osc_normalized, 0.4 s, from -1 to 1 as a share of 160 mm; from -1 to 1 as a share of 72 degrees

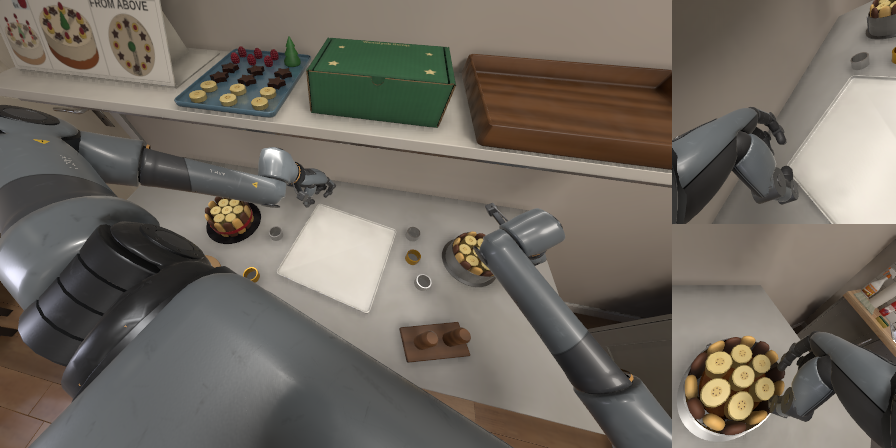R 554 -220 101, -7 8 -99, 66 -74 -10, 24, tips 16 18 123, 26 73 125, 6 44 72, -13 40 64. L 490 320 106, 0 -1 -100, -97 26 0, 19, tips 17 -22 108, 26 -71 109, 6 -44 75, -13 -40 67. Base. Head 30 56. Camera 111 37 659, 49 28 -83, 50 -87 0

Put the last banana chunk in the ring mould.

[0.091, -0.176, 0.073, 0.096, 0.105, 0.097, 0.52, 0.000, 0.000, 0.000, 0.000, 0.000, 0.000, 0.000, 0.000, 0.007, 0.000, 0.000, 0.007, 0.000, 0.000, 0.000, 0.000, 0.000, 0.000, 0.60, 0.000, 0.000, 0.000, 0.000, 0.000, 0.000, 0.000, 0.000, 0.000, 0.000, 0.000, 0.000, 0.000, 0.000, 0.000, 0.000, 0.000]
